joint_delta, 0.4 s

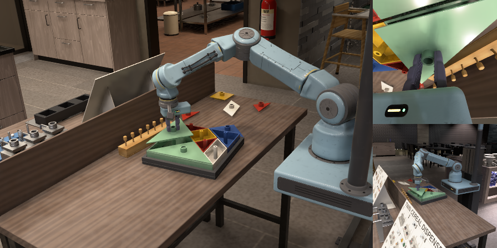R joints 17 68 73 89 139 -88 -51, 598 199 892, 0 0 -100, 60 80 0, 23. Torso joints 507. Base. Camera -274 1289 1530, 54 -74 -41, -82 -57 -4

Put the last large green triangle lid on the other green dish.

R498504497500495504500477 B500500500
